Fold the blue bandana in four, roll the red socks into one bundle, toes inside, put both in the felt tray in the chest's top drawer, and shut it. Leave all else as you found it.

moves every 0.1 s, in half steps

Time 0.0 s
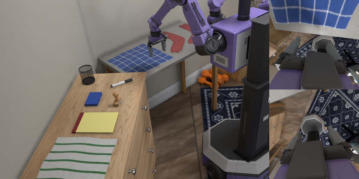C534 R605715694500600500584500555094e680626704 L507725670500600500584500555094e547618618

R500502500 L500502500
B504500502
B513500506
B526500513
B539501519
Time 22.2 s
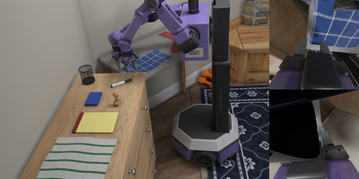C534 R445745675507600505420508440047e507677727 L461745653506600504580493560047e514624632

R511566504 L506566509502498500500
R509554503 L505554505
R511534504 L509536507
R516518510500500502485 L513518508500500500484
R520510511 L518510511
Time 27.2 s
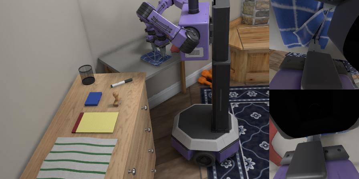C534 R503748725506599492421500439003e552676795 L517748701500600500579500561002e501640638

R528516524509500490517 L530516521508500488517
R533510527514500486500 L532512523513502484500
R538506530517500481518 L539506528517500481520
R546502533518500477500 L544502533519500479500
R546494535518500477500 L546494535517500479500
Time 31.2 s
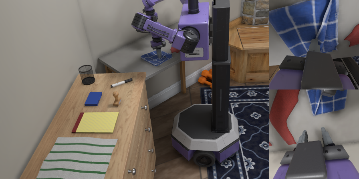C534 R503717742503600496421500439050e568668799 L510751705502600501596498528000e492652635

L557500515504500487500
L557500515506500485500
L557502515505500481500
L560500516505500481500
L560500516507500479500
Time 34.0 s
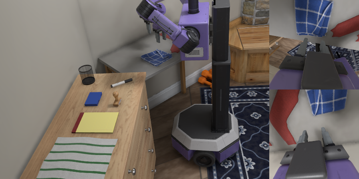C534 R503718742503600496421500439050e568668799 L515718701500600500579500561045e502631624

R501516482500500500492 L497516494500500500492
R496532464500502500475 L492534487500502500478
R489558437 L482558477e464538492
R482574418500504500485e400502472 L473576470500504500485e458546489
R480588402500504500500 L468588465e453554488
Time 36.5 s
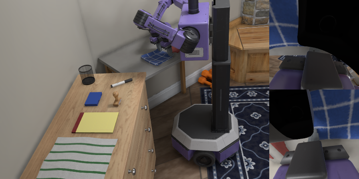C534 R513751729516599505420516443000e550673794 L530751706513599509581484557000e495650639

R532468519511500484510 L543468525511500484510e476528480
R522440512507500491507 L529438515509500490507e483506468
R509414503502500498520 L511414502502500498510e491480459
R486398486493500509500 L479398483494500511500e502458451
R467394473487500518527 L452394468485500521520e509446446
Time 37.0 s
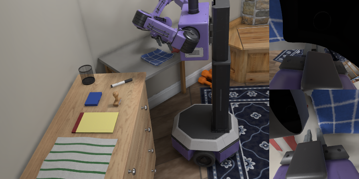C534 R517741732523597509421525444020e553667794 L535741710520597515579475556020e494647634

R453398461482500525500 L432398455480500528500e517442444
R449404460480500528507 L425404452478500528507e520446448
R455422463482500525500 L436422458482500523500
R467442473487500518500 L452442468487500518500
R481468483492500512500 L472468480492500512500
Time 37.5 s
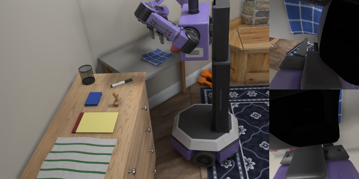C534 R508721725507600498419504442045e556661794 L522721702504600503581495558045e500635625

hold
L497498496
R502500500
hold
hold
B499500498
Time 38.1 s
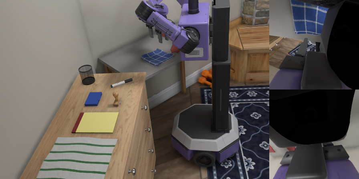C534 R506718723503600495419500442045e556661794 L520719700500600500582499558045e501633624

B498500490
B497500477
B495500464
B492500453
B490501444
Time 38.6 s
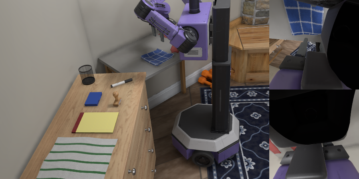C534 R511718728503600495415500448045e569661796 L523719704501600500585499552045e499633631

R506500501 B489501434
L506500499 B489501425
R504500501500502500500 L504500501 B489501419
B489501416
B488501415
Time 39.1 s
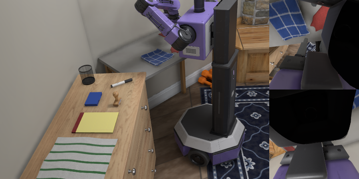C534 R535718742502600495404500470045e609661793 L541719715501600500595499530045e499633651

R504500497 B487501415
B487501416
B488501420
B489501426
B489501432
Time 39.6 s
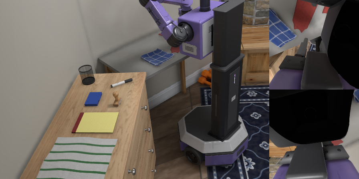C534 R567717750500600495400500501045e649661779 L564717723500600500600500499045e504634674

B488501438
R505514519 B492500451
B495500464
B497500475
R515498495 L513498496 B498500488
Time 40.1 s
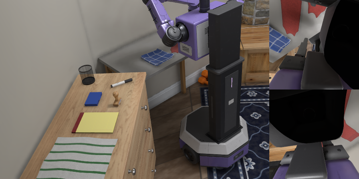C534 R583719751500600494402501518045e675664764 L576719725501600500599499483045e515635688

R516498497500498502500
hold
hold
hold
hold
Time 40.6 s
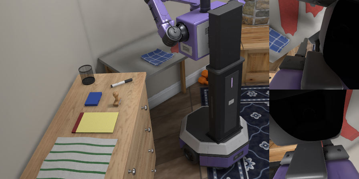C534 R585718751499600494402500518045e677664763 L578719724501600500598499482045e516634688

hold
hold
hold
R505506517500506500500 L507506503500512500500
R496508539500512500500 L504508510500526500500
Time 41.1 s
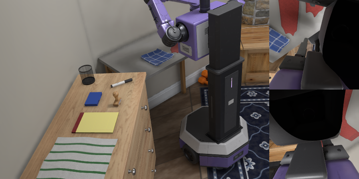C534 R585718751499600494402500518045e677665763 L578719724501600500598499481045e516634689

R490514571502520500500 L501514518500546500500
R488518597502526500500 L503514530500560500500e433550509
R489520615502532500500 L504518536500572502500e431558514
R488522622502534500500 L504518538500576500500e431562514
R486522624504536499500 L502518536500578500500e435562511
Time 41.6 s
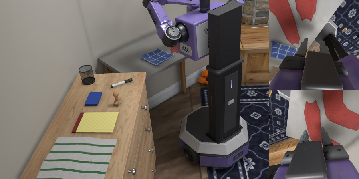C534 R582721769499600495407501536045e674665765 L578722729501600500583499444045e514643694

R484522622504536499500 L502518536500576500500e437562509
R484522622504536499500 L502518536500576502500e440562506
R484520622504536499500 L504518536500576502500e444560505
R484520624504534499500 L504518536500578500500e444560503
R484520622504534499500 L502518536500578500500e443560501
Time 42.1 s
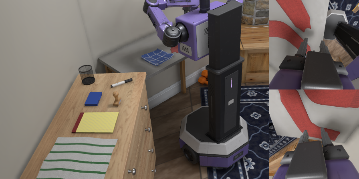C534 R577725794499600497418501558045e665666768 L578725736500600499541499409045e513654700

R484522622504534499500 L502520536500578500500e445560499
R484522620504536499500 L502520536502578500500e449560498
R484522622504536499500 L502520536500576500500e451558496
R484526620504536499500 L502522536500576500500e453560496
R486534612504532499500 L504532534500572500500e455564495
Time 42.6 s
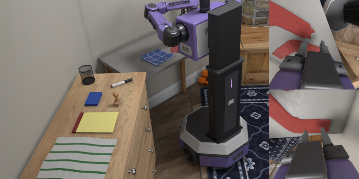C534 R574728816500600498433501574045e651667772 L578729742500600499493499400045e512665703

R488544597502528500500 L503542530502564500500e457562495
R495550566502520500500 L503550520500544500500e454560492
R497550533 L504548512500524500500
R504538510 L505536503
R506522499 L504520501
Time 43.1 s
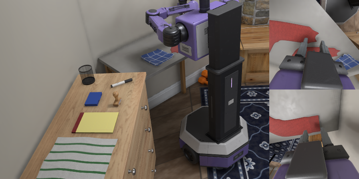C534 R571737832500600499446501584045e638673774 L577737746500600499459499409045e513674705

hold
hold
hold
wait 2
L505500503
L505500507
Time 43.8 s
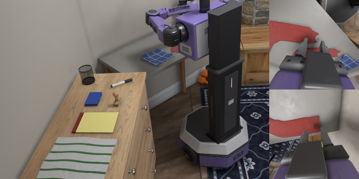C534 R571739832500600500446500584045e638673774 L577738746500600500459500409045e513675705

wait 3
L504502501
hold
hold
R504518499498502500500 L500516502504500499500
R503538504495502497500 L492538503506500499500
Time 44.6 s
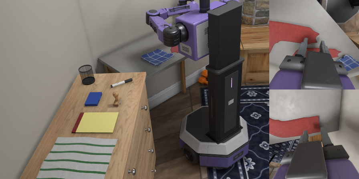C534 R571739832500600499446501584045e638673774 L578739747500600501458501409045e513675705

R499560506493502495500 L487560504510502496500e429546473
R499572506493502495500 L485572507510502496500
R500570502495500497500 L488570504
R504560497498500498500 L496560503
R509542492 L503542506502500500500e456538479
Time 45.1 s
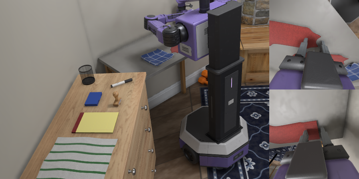C534 R570751834503600495447506584045e629681773 L575751747502600505458506410045e509682704

R514524486500500500485 L508526513500500500485e462528482
R517512481 L511512518
R518510477500500500470 L512510524500498500490
R521510480 L515510528502498500490
R521512482500500500493 L515510530502498500490
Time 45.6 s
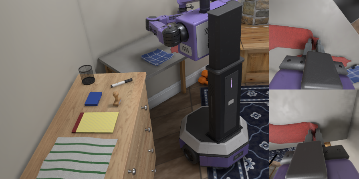C534 R571753831502600496447505584015e633680774 L576753750502600506458506409020e511685705

R520510485500500498493 L512510520500500500490
R514510489 L509508515500500500490
R511510494498500498495 L505508507500500500495
L505508505500500500495
hold
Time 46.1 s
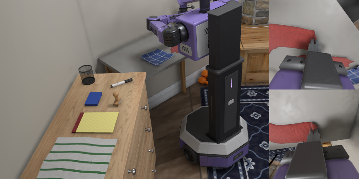C534 R572753829503600495447506585004e636679774 L577753752502600506458507410003e513685706

R508510499500500500500
hold
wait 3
R510490496502500502500e463500498 L505490505496500501500
R509468494505500503500e477486498 L503468506492500503500
R502444486507498505500e486472498 L500444500490498504500
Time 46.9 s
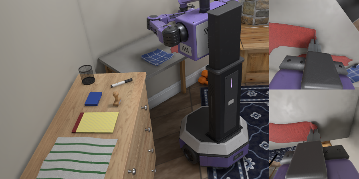C534 R573751829502600497447504585004e638678774 L577751753502600504458505409003e513684706

R487430474509496507500e483464497 L492432489489496506500
R464440453511494506500e467466497 L478442465489494506500
R441462437509492507500e449472496 L461462448488492504500
R423486426509490505500e432484495 L450484433488488504500
R414496421507488505500 L443496426490488504500
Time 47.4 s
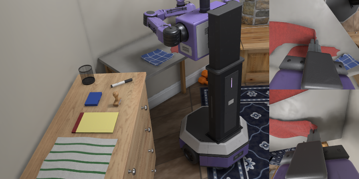C534 R562741819498600503443496582004e642672774 L570741744499600497463497407003e509676704

R411502420507486505500 L442500422490488504500e390490439
R414502421507488507500 L443504424490488504500e394498437
R417508431509490507500 L442508431488490504500e400500434
R419514441509492507500 L439514441488492504500e406506433
R426522456509494507500 L436520456488494504500e412514434
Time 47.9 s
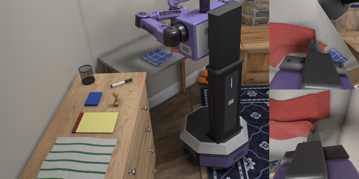C534 R545742805494599508437490577004e634670773 L559742731497600492469491405003e496673696

R430526467510496509500 L436524468488496504500e418518435
R435530476508498509500 L436528478487498504500e425524438
R440530482510498509500 L438532482487498504500
R447526489507500507500 L445528487488500504500
R458524491507500507500 L454524490490500504500
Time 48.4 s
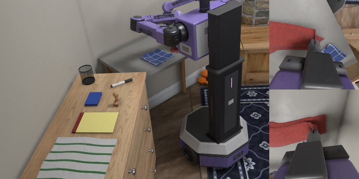C534 R530747800488598514437482575004e623672772 L545747725495598483471482406003e487675690

R468514503507500505500 L467514485492500503500
R478506514507500505517 L480506477492500503517
R480500528509500507500 L488500467492500503500
R479498532509500507506 L491496459492500503512
R481482532 L491482461e452498443
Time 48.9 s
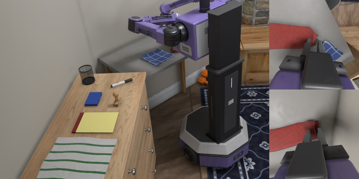C534 R523748804485597519438476574026e618673770 L540748719493597478472477407025e484674687

R485462521500500500506 L493460469498498500506e454488441
R499430494493506495500 L492428487508492499500e447470426
R515408467484514490511 L486404500518482497511e442460410
R526408435482534489500 L463402498522462498500e431458382
R528422410480554491504 L437412488522444500504e423468355
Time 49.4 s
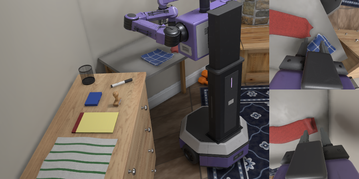C534 R523734803489598514444482581042e616668769 L536735717496599484480484403042e479665678

R525446394483568493500 L415434478519428503500e422482337
R523464393483576495500 L404450470514422502500e431498329
R523476393485576494500 L401462468512418502500e443512331
R525480392485576494500 L401466468511418502500e454522333
R526486386487572494500e445468465 L399468466509418505500e467532339
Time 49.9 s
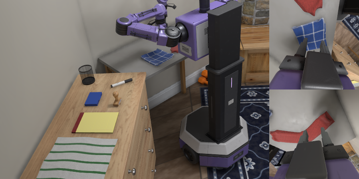C534 R526724782497600506496494600046e618656766 L515723710501600496538496407046e469660652

R526492380489566496503e449468464 L397470467509418503503
R529504369491554497500e451470464 L393474465507418503500
R533512361491542497500e451470464 L391478470507420503500
R537524356e449476464 L391484470502424502500
R539532356496514499500e443480463 L394488473500428502500
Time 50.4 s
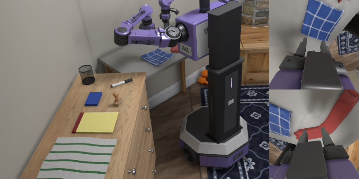C534 R530724757499600501527499596049e620646762 L495718704500600501578500437049e466665628

R540540353e437484462 L394492475498430500500
R541542355e428488459 L396492475498432502500
R540540362e424492458 L403494476498434502500
R535536372e422494456 L413494476500440502500
R530530400e424500458 L432496481500452500500
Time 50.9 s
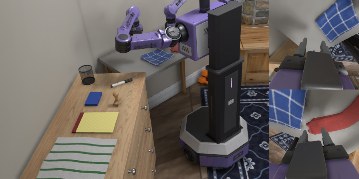C534 R537731728499600500530500596049e616640756 L474717699500600501598500480049e467671617

R522522427e431506465 L451496488500466500500
R515514459500500500500 L475496494
hold
hold
hold
hold
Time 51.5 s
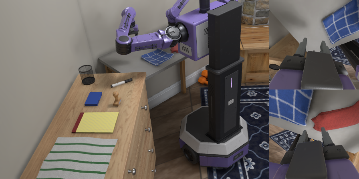C534 R539734718500600500529500596049e612638753 L467716697500600501600500495049e468672614

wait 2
R507504507 L506496499
hold
L506496499500498500500
hold
R505502503
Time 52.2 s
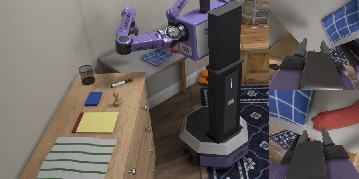C534 R539734719500600500529500596049e613639753 L467716697500600501600500496049e468672614

hold
hold
R507520507504500499500
R508540511508500499503
R511564516513500496500
R511576518515500495500e417540475
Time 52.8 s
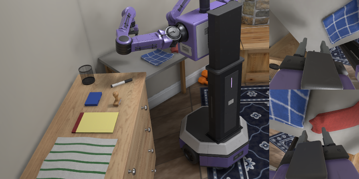C534 R540739720501600503529497596052e610639752 L467716697500600500600500496049e468672614

R511576516513500496500
R510570512510500496500
R510558509506500499500
R507546507
R508530509
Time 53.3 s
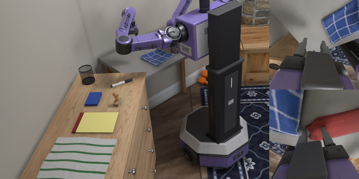C534 R541752722503600509529490595052e602643750 L467716697500600500600500496049e468672614

R509518517502500502482
R510512523
R513512528502500500464
R514512532e479532506
R513512526502500500491
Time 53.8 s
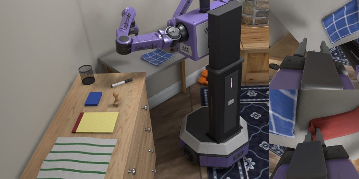C534 R542753726503599510529490595009e604644752 L467716697500600501600500496049e468672614

R512512520502500500492
R508512513500500500495
hold
hold
hold
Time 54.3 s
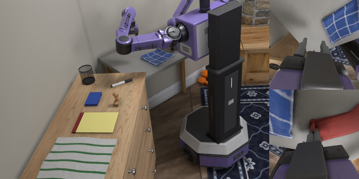C534 R542753727502600510528490595006e605644753 L467716697500600501600500496049e468672614

hold
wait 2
R509492507498502500500
R510472511494502501500
R511448514488500502500
R511430518483500505500e531508525
